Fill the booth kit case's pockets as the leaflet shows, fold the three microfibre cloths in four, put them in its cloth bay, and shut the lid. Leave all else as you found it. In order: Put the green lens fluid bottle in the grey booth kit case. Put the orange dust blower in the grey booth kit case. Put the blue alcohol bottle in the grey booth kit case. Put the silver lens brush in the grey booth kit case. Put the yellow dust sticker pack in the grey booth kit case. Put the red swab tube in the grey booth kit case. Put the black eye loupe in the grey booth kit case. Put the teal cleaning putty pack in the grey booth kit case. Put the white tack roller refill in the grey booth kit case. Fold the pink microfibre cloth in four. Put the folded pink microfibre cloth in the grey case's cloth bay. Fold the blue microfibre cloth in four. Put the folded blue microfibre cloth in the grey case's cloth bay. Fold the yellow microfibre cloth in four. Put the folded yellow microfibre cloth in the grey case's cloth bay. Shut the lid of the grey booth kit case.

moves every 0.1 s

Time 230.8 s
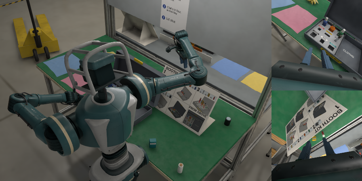C541 R578739591521598507469499595040e580700515 L424788567528567569594494467030e363717479

R541501486500514500500
R540501486499514500500
R540501487500513501500
R540501489500513501508e501503497
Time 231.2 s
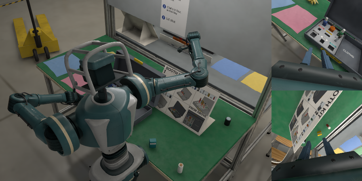C541 R597739585520598502491499600040e581699511 L424788567528567569594494467030e363717479

R541501492500513501500
R540501495500512502514
R540502498500512503500
R538502499500511503509
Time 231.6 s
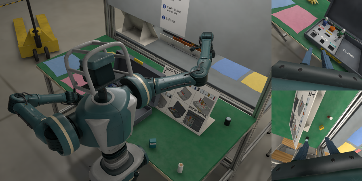C541 R614740583516599499509500600061e581700514 L424788567528567569594494467030e363717479

R535502499500510502500
R530502500500509501500
R521501500500507501500
R512501501
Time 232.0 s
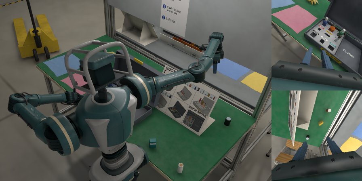C541 R625741583513599497521500598065e579700522 L424788567528567569594494467030e363717479

R506500500501501500500
hold
hold
hold
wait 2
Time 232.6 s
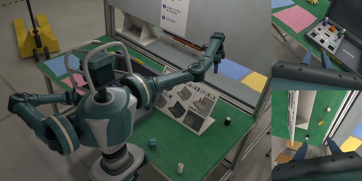C541 R626741583513599498521500598065e579700522 L424788567528567569594494467030e363717479

R500500501
hold
R499500501
hold
R500500500
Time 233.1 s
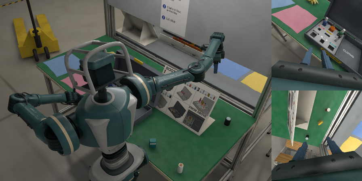C541 R626741583513599498521500598065e579700522 L424788567528567569594494467030e363717479

hold
Re499496500
Re497485500
R500500500e494477501
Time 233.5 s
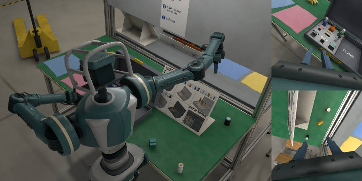C541 R626741584513599497521500598065e579697522 L424788567528567569594494467030e363717479

Re493475503
Re491475504
R500499500500500500500e490476506
R499500501e489478508
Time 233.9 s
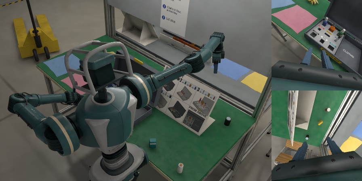C541 R626741584513599497521500598065e575687524 L424788567528567569594494467030e363717479

Re488479510
Re487481511
Re487483513
R500500500e486484514
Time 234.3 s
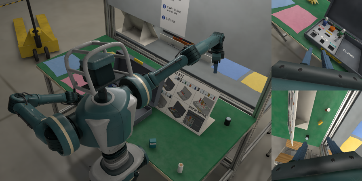C541 R626741584514599497521500598065e569679529 L424788567528567569594494467030e363718479

Re486486516
R500501500e486489517
Re486491517
Re489494514
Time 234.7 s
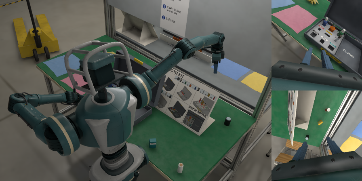C541 R626741584514599497521500598065e563674535 L424788567528567569594494467030e363717479

hold
hold
hold
R500503501
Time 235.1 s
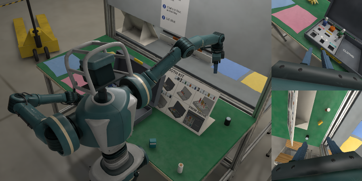C541 R626741583513599497521500598065e562673537 L424788567528567569594494467030e363717479

R501508502
R502517503500499500500
R503524504500498500500
R503531504500498500500
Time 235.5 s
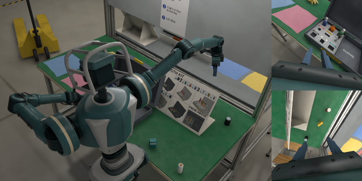C541 R627749585513599498519500598065e564676538 L424788567528567569594494467030e363717479

R504534505500498500500
R504536506500498500500
R504535506500497499500
R504535505
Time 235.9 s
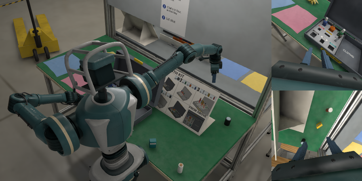C541 R628763587514599498516500599065e567684541 L424788567528567569594494467030e363717479

R504535505500498500500
R504536506500496500500
R504535506500494499500
R503534505500492498500
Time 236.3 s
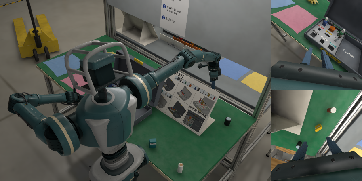C541 R630776589514599499511500599065e569695545 L424788567528567569594494467030e363717479

R502532504500490497500
R501532504500488497500
R501531504500487497500
R501528504500488497500
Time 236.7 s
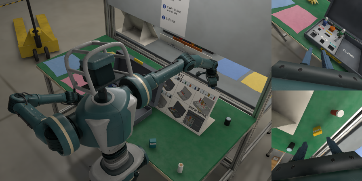C541 R630791592518598502492500600065e569702547 L424788567528567569594494467030e363717479

R501524503500489497500
R501517502500492498500
R501511501500495499500
hold
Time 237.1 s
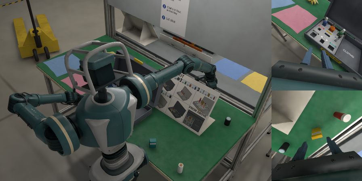C541 R630798592520598504481500598065e569707548 L424788567528567569594494467030e363717479

hold
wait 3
R500501499
hold
hold
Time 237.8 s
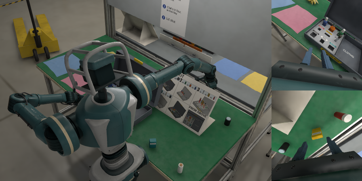C541 R630798592520598504481500598065e569707548 L424788567528567569594494467030e363717479

hold
R500501500
R500503500500499499497
R500508501
R500511501500499499497
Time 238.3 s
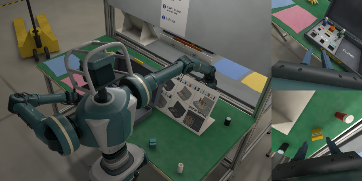C541 R630800592521598504481500598059e569708549 L424788567528567569594494467030e363717479

R501514501501499500500
R501516501501498500497
R501515501500498499500
R500513501
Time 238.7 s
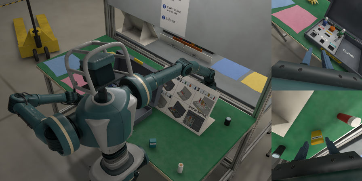C541 R631806592522598505478500598056e568713551 L424788567528567569594494467030e363717479

R501509501500499499500
R500505501
R500502500
R500501500
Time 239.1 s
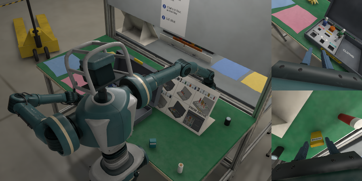C541 R631808593522597505477500597056e567715553 L424788567528567569594494467030e363717479

hold
hold
R500500500500500500496
hold
hold
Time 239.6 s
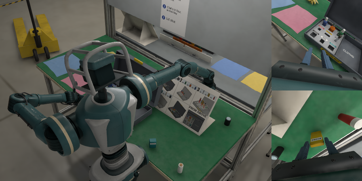C541 R631809593522597505477500597052e567716553 L424788567528567569594494467030e363717479

R500500500500500500496
hold
R500500500500500500496
hold
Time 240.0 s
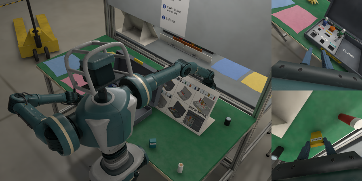C541 R631809593522597505477500597045e567716553 L424788567528567569594494467030e363717479

R500500500500500500496
hold
R500500500500500500496
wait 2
R500497500
R500494500
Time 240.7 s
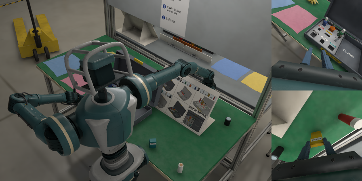C541 R631808593522597505477500597043e567715553 L424788567528567569594494467030e363717479

R501489499
R500485499
R500479499500502500500
R499475500500504500500
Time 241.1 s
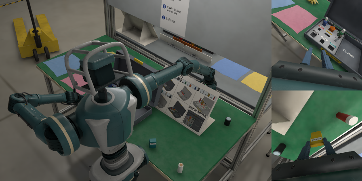C541 R631802593522597505478500598043e569710550 L424788567528567569594494467030e363717479

R500471500500506500500
R500470499500509501500
R500469498500512501500
R500469498500513500500
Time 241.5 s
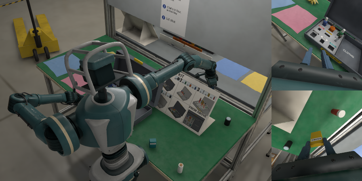C541 R631790592522597502491500600043e569701547 L424788567528567569594494467030e363717479

R500468497500513500500
R499467497500511500500
R498466497500508500500e494477497
R497466497500505501500
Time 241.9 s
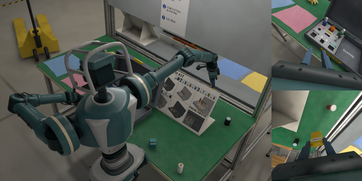C541 R631776591523597498507500600043e567692546 L424788567528567569594494467030e363717479

R496465496
R496465496
R496464496
R495464496500500500500
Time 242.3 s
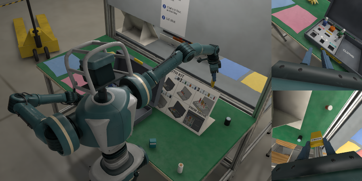C541 R629761589522597498509500600043e565683542 L424788567528567569594494467030e363717479

R495464496
R495465496
R492466497500499500500
R488467499500498500500
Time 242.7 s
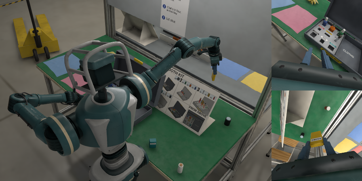C541 R627746588523597498508500600043e562674538 L424788567528567569594494467030e363717479

R481470502500495500500
R474472505500493500500
R467474508500491500500e480475493
R463476509500490501500e479476493
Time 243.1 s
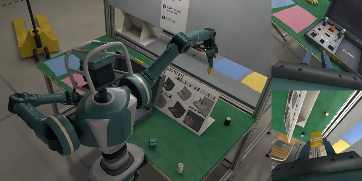C541 R617734589523597501499500600043e555664534 L424788567528567569594494467030e363717479

R461479510500490501500
R460481510500490501500
R457486510499490501500e485484489
R454491510499490501500e503494478
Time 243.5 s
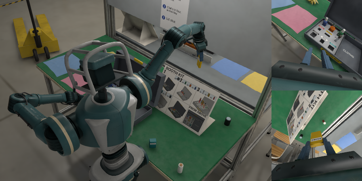C541 R600726593522597504484500599043e547655530 L424788567528567569594494467030e363717479

R452494511500491500500e517503473
R453495511501491500500e517507478
R452496511500491500500e513507488 L500500500
R450496511500491501500e514510494
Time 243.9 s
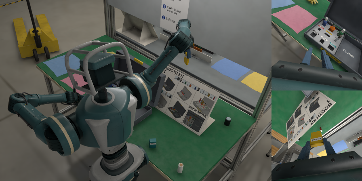C541 R580724598522597507471500596043e553657522 L424788567528567569594494467030e363717479

R450497511500491501500e516513499
R451498511500491501500e517517505
R451497511500491501500e516520511
R451497511500491500500e515523517
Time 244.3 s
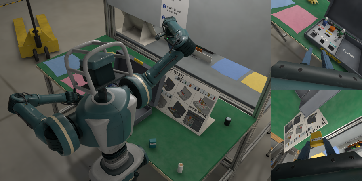C541 R559722602520597510459500591043e560663524 L424788567528567569594494467030e363717479

R451497511500490500500e509518521
R451497511500490501500e498508523
R451498510499491501500
R450499508499492500500
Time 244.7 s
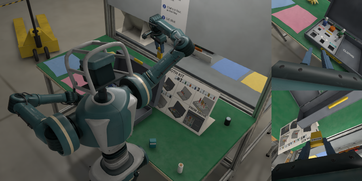C541 R538721607519597512447500585043e560668533 L424788567528567569594494467030e363718479

R450501506500493500500
R451503504501494501500
R451504502500495501500
R451505501500495501500
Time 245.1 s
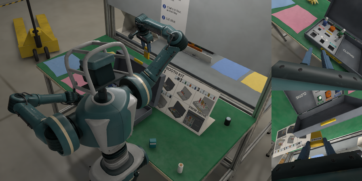C541 R518722609518597514440500580043e552665541 L424788567528567569594495467030e363717479

R451506501500495501500
R451505501500495501500
R451505500500496501500e475498522
R451505500500496500500e474500522
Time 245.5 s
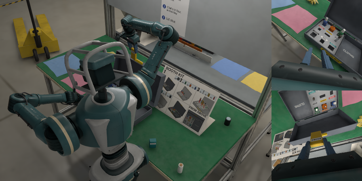C541 R497724609517597515434500576043e542663550 L424788567528567569594494467030e363717479

R454508500500496501500e475504523
R457511500500496501500e476505521
R463518500e480509521
R468524499e480509519
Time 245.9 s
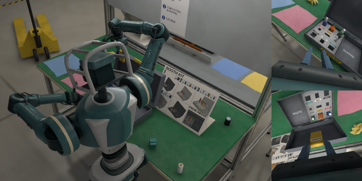C541 R479729608517597516431500572043e531665558 L424788567528567569594494467030e363717479

R472529498500499501500e480507515
R475532498e482510515
R477533497e483514517
R478534497e482514517
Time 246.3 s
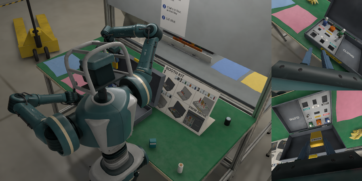C541 R468742607516597516430500572043e523669565 L424788567528567569594494467030e363717479

R478533497e482516517
R480533497e483516515
R485534498e484514512
R488533498e484511509
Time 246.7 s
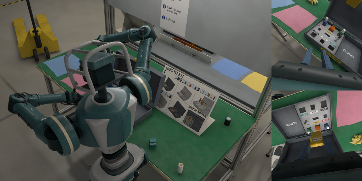C541 R460756606516597516430500571043e516675571 L424788567528567569594494467030e363717479

R491533497500500500500e485510508
R494533497e486511508
R495533498
R496532498
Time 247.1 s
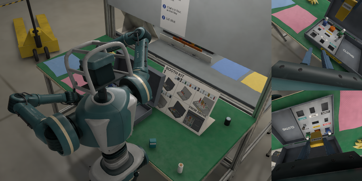C541 R457770605516597516430500571043e509680575 L424788567528567569594494467030e363717479

R497529498
R499525499
R499517500
R499510500
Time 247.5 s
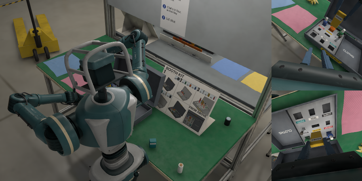C541 R456780605516597516430500571043e505684577 L424788567528567569594494467030e363717479

hold
hold
hold
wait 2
R500502500 L500499500
